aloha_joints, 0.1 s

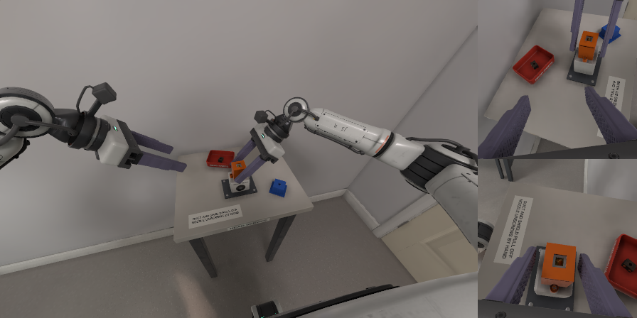R joints 67 44 -67 92 -76 70 -51, 498 -89 870, -1 64 -77, 100 2 0, 62. L joints 65 47 -51 111 -94 73 -8, 504 89 964, 29 -59 -75, -90 -44 0, 80. Torso joints 298. Base. Camera 150 -18 1271, 70 -16 -70, -22 -98 0
[1.133, 0.826, -0.893, 1.932, -1.640, 1.270, -0.143, 0.62, 1.175, 0.773, -1.172, 1.603, -1.326, 1.226, -0.895, 0.48, 0.298, 0.000, 0.000, 0.000]

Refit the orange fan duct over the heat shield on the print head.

[1.132, 0.826, -0.893, 1.932, -1.641, 1.270, -0.143, 0.62, 1.182, 0.775, -1.168, 1.605, -1.322, 1.234, -0.891, 0.48, 0.298, 0.000, 0.000, 0.000]
